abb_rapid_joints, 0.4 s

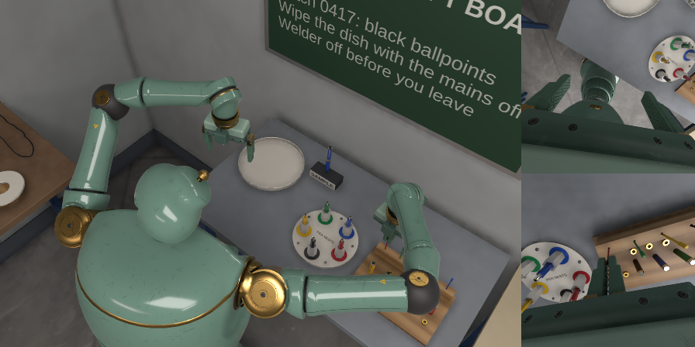R joints -49 104 45 98 124 -92 69, 435 -476 972, 0 1 -100, -39 -92 -1, 4. L joints 129 11 -92 89 -98 117 -140, 412 -1 1201, 0 0 -100, 0 -100 0, 110. Torso joints 325. Base. Camera -318 -401 2166, 56 24 -79, 36 -93 -3
T_ROB_R: MoveAbsJ [-48.9,104.1,45.5,98.3,123.7,-92.1,69.2], vmax, fine, tool0;
T_ROB_R: g_MoveTo 4.1;
T_ROB_L: MoveAbsJ [129.5,11.3,-91.6,89.1,-97.7,116.8,-140.3], vmax, fine, tool0;
T_ROB_L: g_MoveTo 110.0;
Set_torso [325.0];
Set_base [0.0,0.0,0.0];

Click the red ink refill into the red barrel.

T_ROB_R: MoveAbsJ [-46.1,103.9,45.5,98.4,126.0,-95.5,70.4], vmax, fine, tool0;
T_ROB_R: g_MoveTo 0.0;
T_ROB_L: MoveAbsJ [129.5,11.4,-91.6,89.2,-97.7,116.8,-140.3], vmax, fine, tool0;
Set_base [-0.1,-0.1,0.0];
